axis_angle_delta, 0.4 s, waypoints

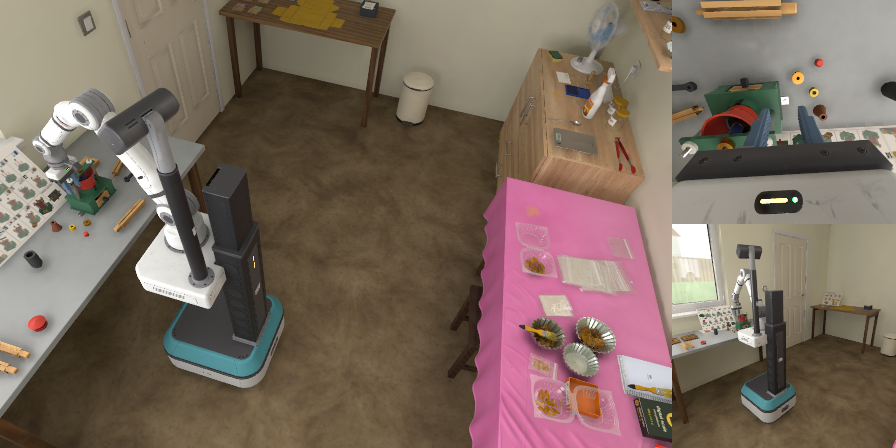R 559 -44 183, 0 0 -100, 0 100 0, 36. Base. Camera -667 831 1441, 12 -63 -77, -96 -27 7

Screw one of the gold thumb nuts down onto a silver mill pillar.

position: -1.1 3.5 -13.0; rotation: 0.73 0.68 0.03 0.2
base: 0.0 0.0 0.0
